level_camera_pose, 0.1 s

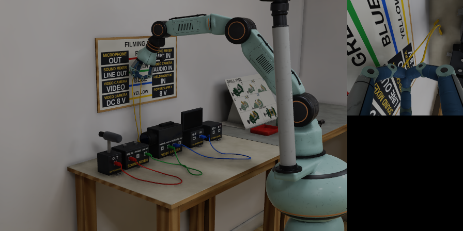R -166 257 1977, -48 84 27, 9 35 -93, 0, tips 0 -6 135, 8 4 129, -5 5 136. Base. Camera 603, 0 21 98, 100 0 0
R458564744452584527509535407000t500500500i500500500m500500500 B500500500

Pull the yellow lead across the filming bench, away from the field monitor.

R457555743450582527509536407006t500515487i489494491m521485478
